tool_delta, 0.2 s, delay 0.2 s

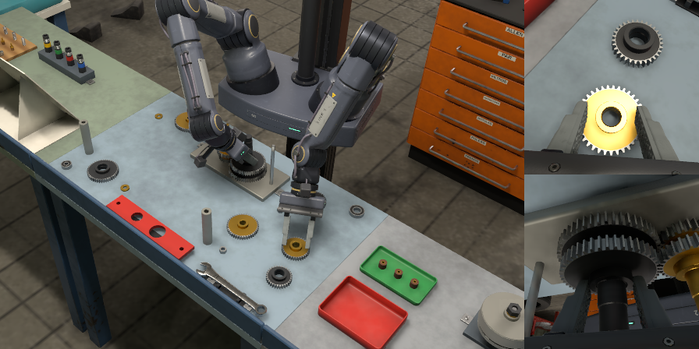R -4 1178 1351, 47 79 40, -64 0 76, 42. L 126 1216 1070, -11 79 -60, -98 0 18, 48. Base. Camera 1246, 2 68 74, 100 -3 0

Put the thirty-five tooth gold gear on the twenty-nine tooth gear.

R500500500500500500513 L500500500500500500452 B500500500
